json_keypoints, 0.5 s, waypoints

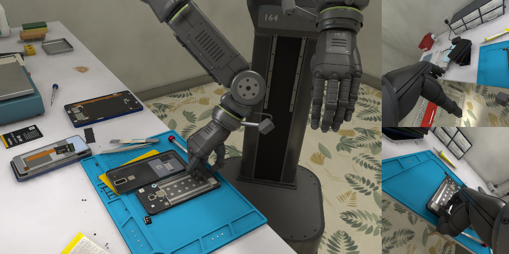R 524 -153 7, 0 0 -100, 68 -74 0, 11, tips 15 23 91, 14 56 92, 5 37 62, -8 34 54, -18 33 48. L 567 28 220, 0 0 -100, -100 0 0, 81, tips 13 10 103, 18 -89 104, 3 -90 105, -11 -90 102, -24 -88 86. Camera 1085 -55 502, -81 -19 -55, -23 97 0
{"right": {"points": [523.8, -152.9, 127.2, 513.5, -142.1, 7.2, 534.4, -164.8, 7.3], "thumb": [14.7, 22.7, 90.6], "index": [14.3, 55.6, 92.0], "middle": [4.9, 36.6, 62.0], "ring": [-8.4, 33.8, 53.9], "little": [-18.2, 32.7, 47.9]}, "left": {"points": [567.0, 28.1, 339.9, 516.4, 28.2, 220.0, 617.0, 28.3, 219.8], "thumb": [12.7, 10.3, 103.3], "index": [17.7, -89.0, 104.3], "middle": [3.3, -89.5, 105.2], "ring": [-10.5, -90.1, 102.1], "little": [-23.6, -87.9, 85.7]}}

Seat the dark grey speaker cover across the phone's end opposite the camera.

{"right": {"points": [523.2, -155.7, 142.3, 509.7, -141.3, 22.3, 537.1, -171.2, 22.4], "thumb": [13.7, 14.7, 91.6], "index": [13.4, 63.7, 91.4], "middle": [5.0, 36.6, 62.6], "ring": [-8.4, 33.8, 55.9], "little": [-17.2, 32.7, 49.6]}, "left": {"points": [566.9, 28.3, 339.9, 516.4, 28.3, 220.0, 617.0, 28.6, 219.8]}}
